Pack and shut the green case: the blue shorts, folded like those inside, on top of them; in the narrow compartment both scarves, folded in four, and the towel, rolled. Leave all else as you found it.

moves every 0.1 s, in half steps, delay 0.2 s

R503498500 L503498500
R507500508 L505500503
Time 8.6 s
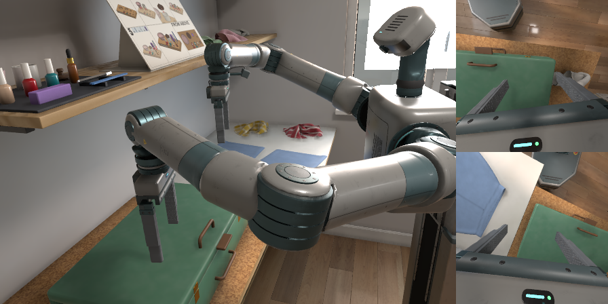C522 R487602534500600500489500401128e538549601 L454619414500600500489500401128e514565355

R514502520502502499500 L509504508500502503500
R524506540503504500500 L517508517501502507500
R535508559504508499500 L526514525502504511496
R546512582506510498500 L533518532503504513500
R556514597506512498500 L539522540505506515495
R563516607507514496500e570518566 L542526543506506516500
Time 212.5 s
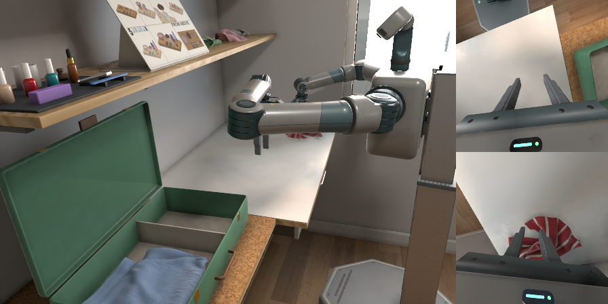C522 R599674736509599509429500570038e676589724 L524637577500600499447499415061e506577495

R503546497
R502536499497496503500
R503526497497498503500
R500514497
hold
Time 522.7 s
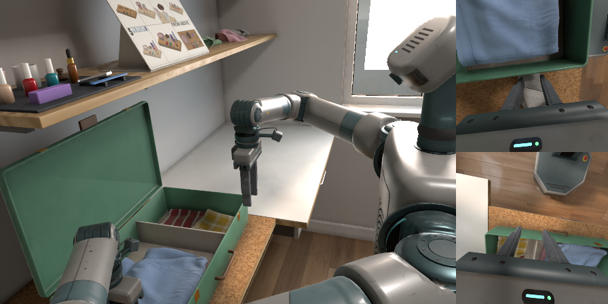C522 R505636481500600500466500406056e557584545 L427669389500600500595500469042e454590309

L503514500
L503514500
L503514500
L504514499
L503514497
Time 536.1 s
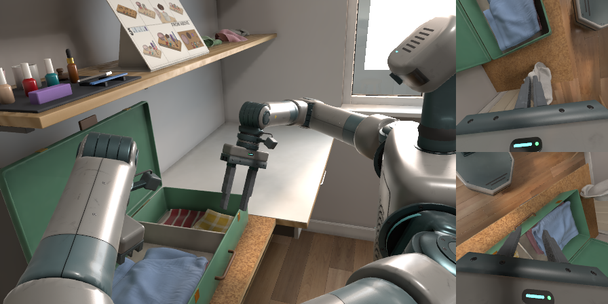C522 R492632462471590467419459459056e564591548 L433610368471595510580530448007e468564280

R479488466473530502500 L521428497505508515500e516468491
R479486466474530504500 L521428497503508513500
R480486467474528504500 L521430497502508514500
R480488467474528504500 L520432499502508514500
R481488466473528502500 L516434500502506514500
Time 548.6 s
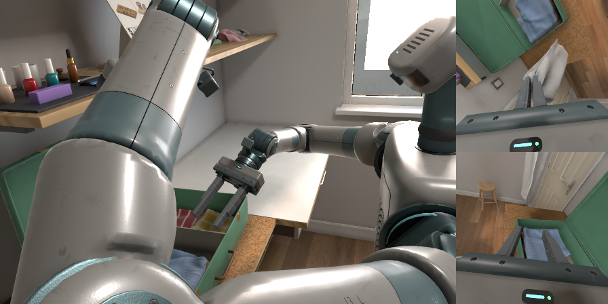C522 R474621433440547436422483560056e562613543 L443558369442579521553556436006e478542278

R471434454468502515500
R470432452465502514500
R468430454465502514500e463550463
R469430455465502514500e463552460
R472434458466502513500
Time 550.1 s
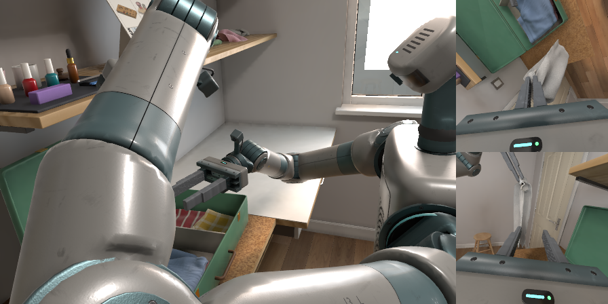C522 R461596416433503426426499567056e548634528 L443558369442579521553556436006e478542278

hold
B500498500
B500493499
B501486498
L505496506498500501500 B501480497
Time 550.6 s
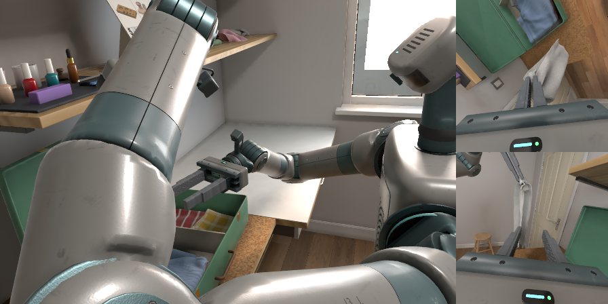C522 R462596416433503426426499567056e548634528 L443559369442579521553556436006e478542279

B502474497
B502468496
B502462495
B502457495
B502452494
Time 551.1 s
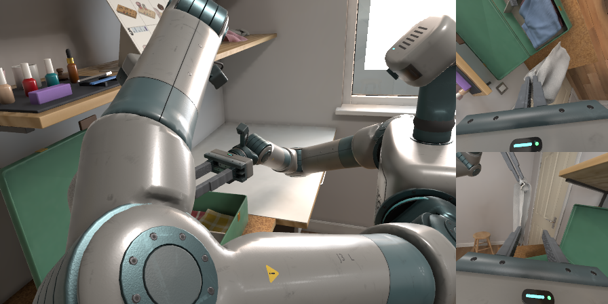C522 R466596430432503427427499568056e553634540 L447558383442579522552556435006e480542291

B502448493
B503443492
B503439492
B503436492
B503433492
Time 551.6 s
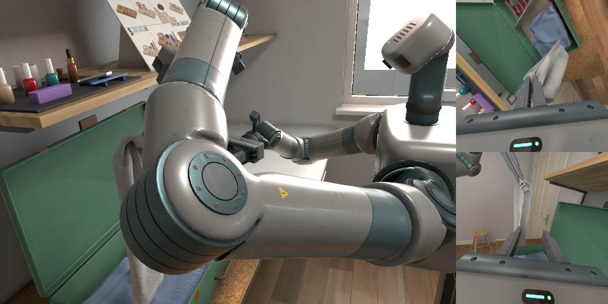C522 R475596459430503428428499570056e564634565 L455558413443579523550556434006e486542319

B504430491
B503428491
B503427490
B503426490
B504425490
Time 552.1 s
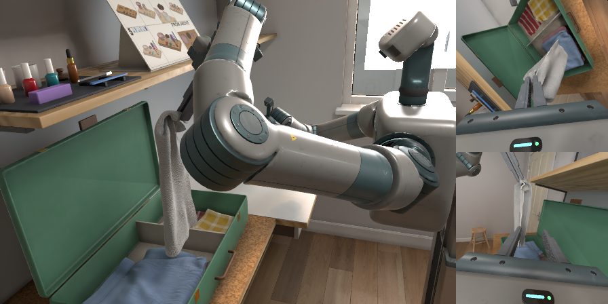C522 R489596499428503431431499572056e581634601 L467559453444579525548556433006e495542357

B504425491
B504425491
B503426491
B503428491
B503431491
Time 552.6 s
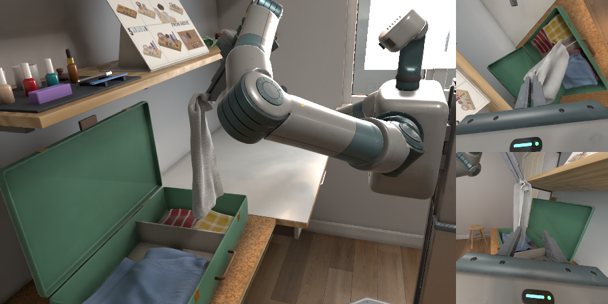C522 R505596541426503433433499574056e601634639 L482558496444579527546556431006e506542398

B503433491
B503436491
B503439492
B503444493
L503498497 B503448494
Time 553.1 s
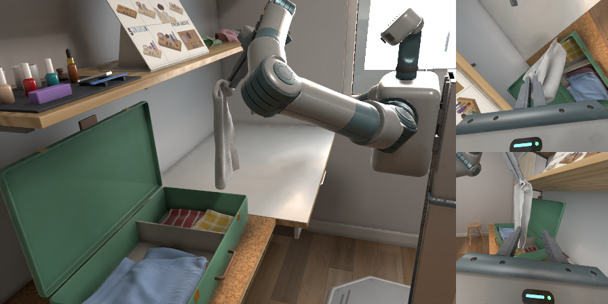C522 R522596578423503436436499577056e621634674 L497558534445579528544556429006e518542436

B503453494
B502457494
B501463495
B501469496
B502475497
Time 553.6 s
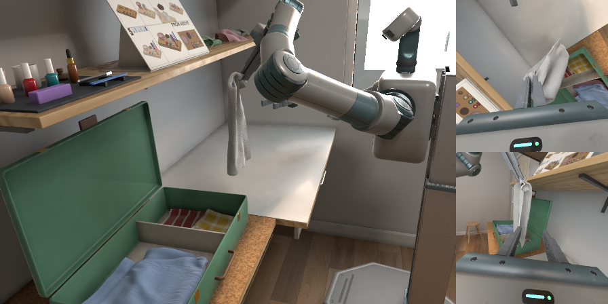C522 R534596604422503438438499578056e636634699 L508558561446579530542556428006e527542464

L500500494500502500500 B501480497
L499500496 B501486498
B500493499
hold
hold
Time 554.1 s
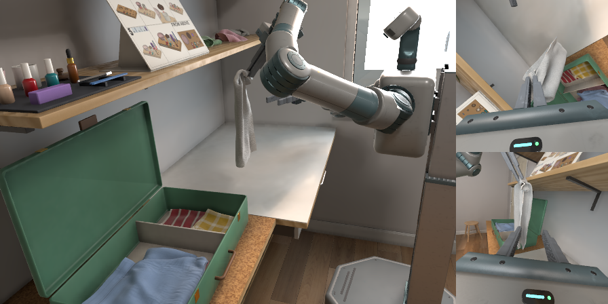C522 R540596616421503438438499579056e643634711 L514558573446579530541556428006e532542477

hold
hold
hold
hold
hold
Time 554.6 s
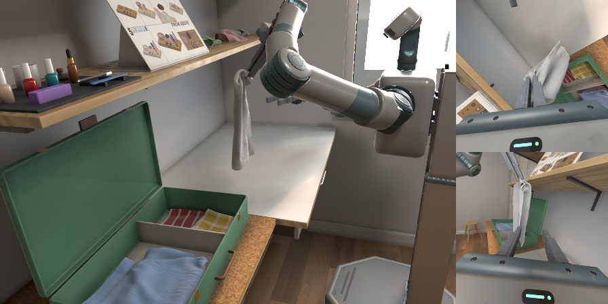C522 R539596615421503438438499579056e643634711 L514558572447579531541556428006e532542477

hold
hold
hold
hold
hold
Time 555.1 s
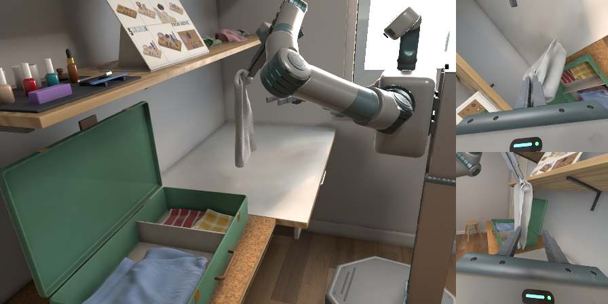C522 R539596615421503438438499579056e643634711 L514558572447579531541556428006e532542477

hold
hold
hold
hold
hold
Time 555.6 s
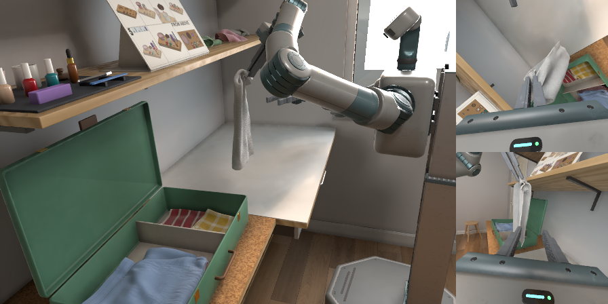C522 R539596615421503438438499579056e643634711 L514558572447579530541556428006e532542477

hold
hold
hold
hold
hold
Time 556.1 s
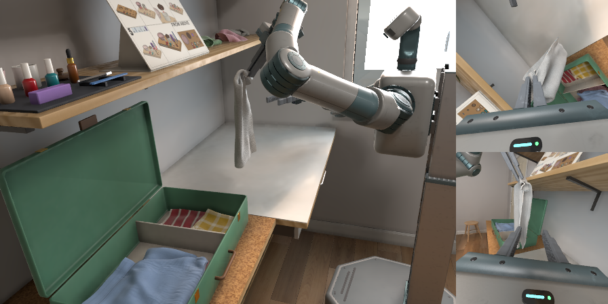C522 R539596615421503438438499579056e643634711 L514558572447579531541556428006e532542477

hold
hold
hold
hold
hold
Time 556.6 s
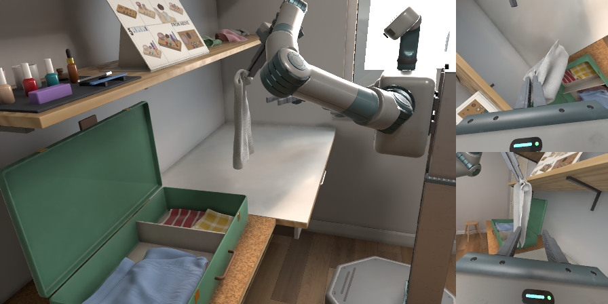C522 R539596615421503438438499579056e643634711 L514558572447579530541556428006e532542477

hold
hold
hold
hold
hold
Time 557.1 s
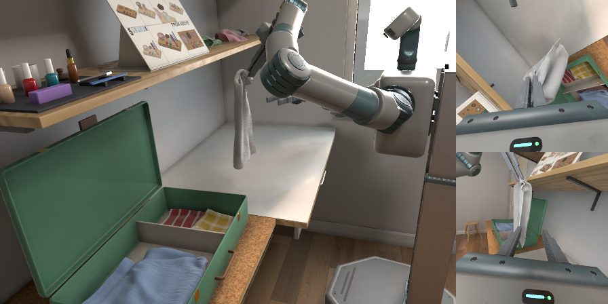C522 R539596615421503438438499579056e643634711 L514558572447579531541556428006e532542477

hold
hold
hold
hold
hold
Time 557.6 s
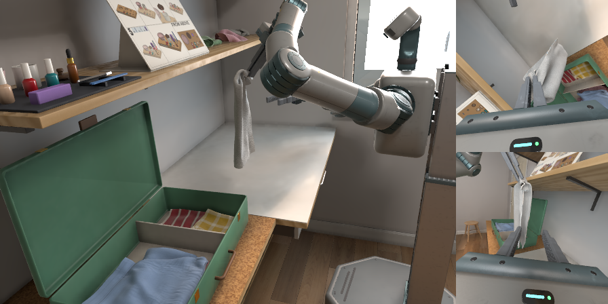C522 R539596615421503438438499579056e643634711 L514558572447579530541556428006e532542477

hold
hold
hold
hold
hold
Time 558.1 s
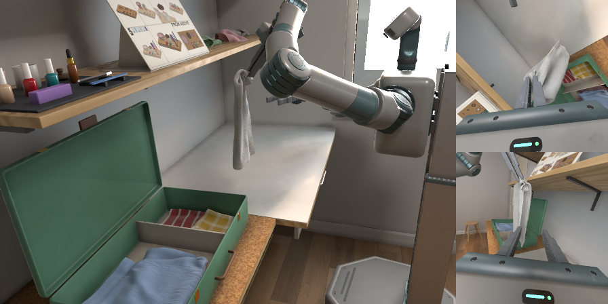C522 R539596615421503438438499579056e643634711 L514558572447579530541556428006e532542477

hold
hold
hold
hold
hold
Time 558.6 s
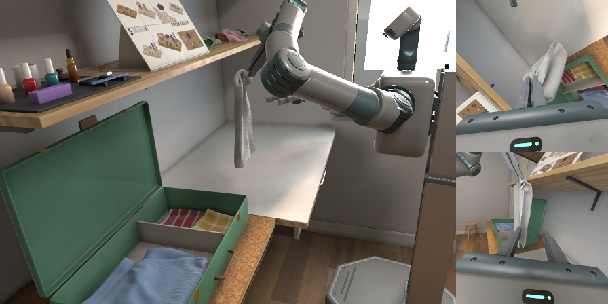C522 R539596615421503438438499579056e643634711 L514558572447579531541556428006e532542477

hold
hold
hold
hold
hold
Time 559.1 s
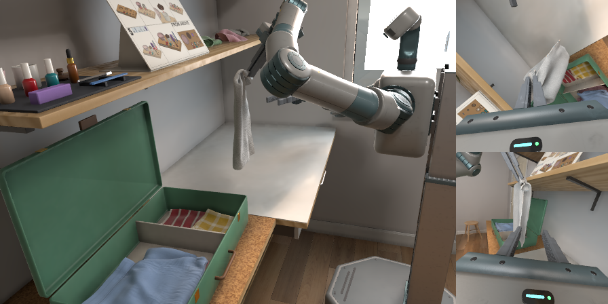C522 R539596615421503438438499579056e643634711 L514558572447579530541556428006e532542477

hold
hold
hold
hold
hold
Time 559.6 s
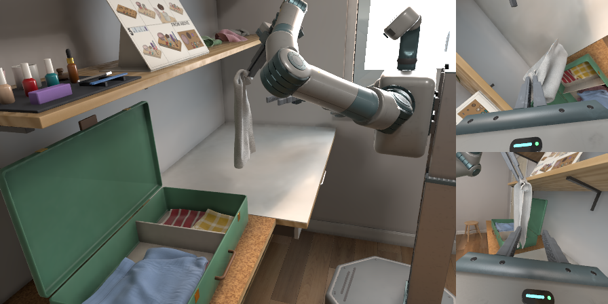C522 R539596615421503438438499579056e643634711 L514558572447579531541556428006e532542477

hold
hold
hold
R503500503503498503500 L504498502
R504502507508496506500
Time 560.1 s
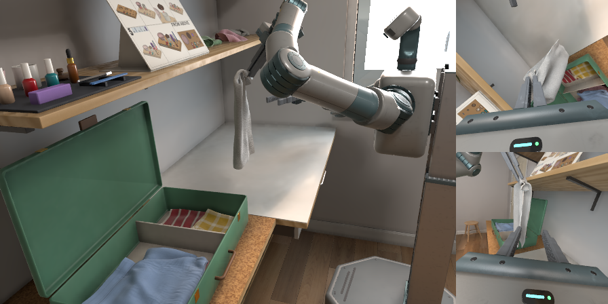C522 R539596615421503438438499579056e643634711 L514558572447579530541556428006e532542477

R505506515512494511500 L505498506
R507508520519492516497 L506498510
R508510525523490520500 L506498513
R509514529525488523497 L507498515
R508516530528486526500 L509498516
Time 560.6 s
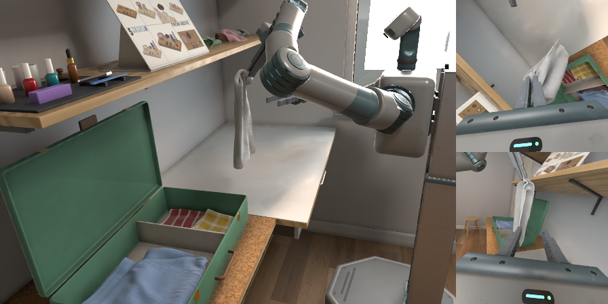C522 R540597617423503436436490576053e646631714 L514559573447579531541556428006e532542478

R508516530529486525500 L510498518
R506514529525488523500 L509498516
R503512529523490520500 L507498515
R502510527521492519497e517464514 L506496513
R502510524523492520500e513526497 L507496515
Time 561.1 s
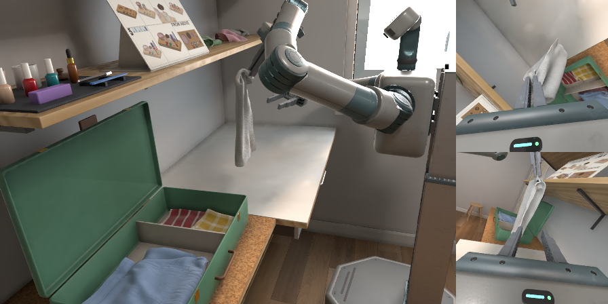C522 R541600623429503429433466566051e653613723 L515559576447579530541556428006e531541481

R507512523527488522500 L507498518
R508516525528486523500 L510498521
R509518526528486526497 L510498523
R509518526528486529500 L510498523
R508518525528488529500 L510498523
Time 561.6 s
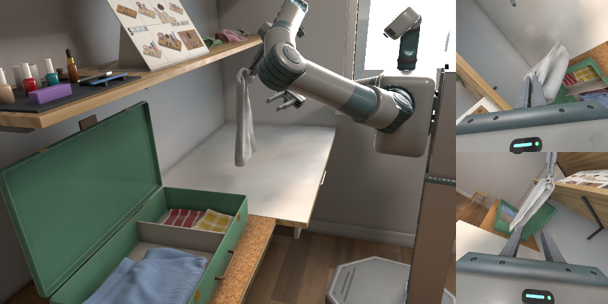C522 R541604629433505426435447554045e657615723 L516559580447579530541556428006e530539484

R507518526527490532500 L510498523
R505518525526492533500 L511498525
R504520526526492533500 L511498528
R504520526526492533497 L512498529
R505522527526492533500 L512500532
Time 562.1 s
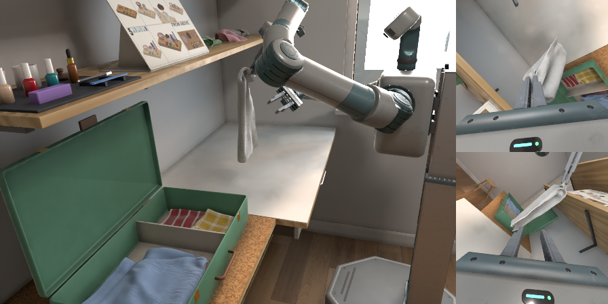C522 R542608634438506422445426538045e658627719 L517559585447579530541556428006e530537489

R505522525524494534500 L512500532
R505522525523494533500 L513500534
R504522523523494533500 L513498534
R504522523525494532500 L513498534
R504520523526492533497 L511498535
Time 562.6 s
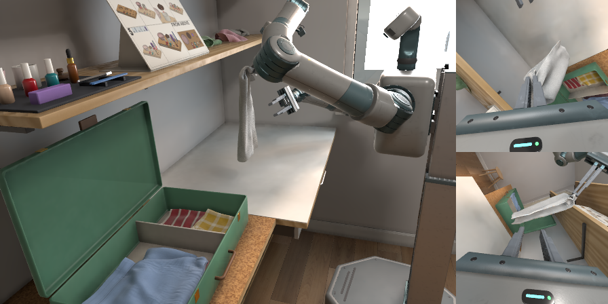C522 R542612639440505420463410522042e660635715 L519559591447579530541556428006e529535495

R504522523526492533500 L511498535
R504522520526492533500 L513500534e502488533
R503522519525494532500 L512500532
R504520517524494534500 L513498531
R503520516524494534500e495518488 L512498529
